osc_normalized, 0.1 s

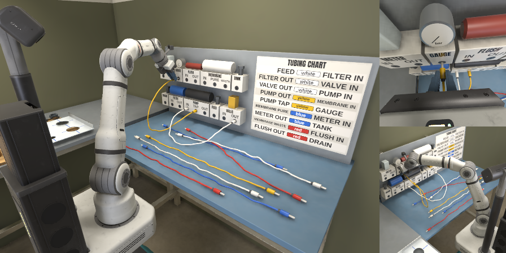R 660 265 263, 61 0 -79, 0 -100 0, 13. Camera -255 -664 531, 68 61 -40, 66 -75 -2

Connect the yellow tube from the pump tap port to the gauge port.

[0.014, -0.001, 0.000, 0.000, 0.000, 0.000, 0.99]
